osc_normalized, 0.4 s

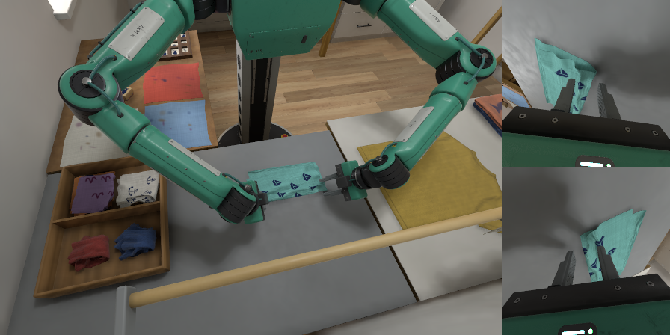R 550 -165 38, -31 42 -85, -94 0 34, 36. L 549 57 38, -32 -43 -85, 93 0 -36, 36. Base. Camera 826 -283 719, -50 15 -85, 24 97 3

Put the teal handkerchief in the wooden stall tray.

[0.028, -0.010, 0.194, -0.013, -0.066, 0.041, 0.35, 0.006, 0.012, 0.188, 0.040, -0.063, -0.064, 0.35, 0.000, 0.000, 0.000]
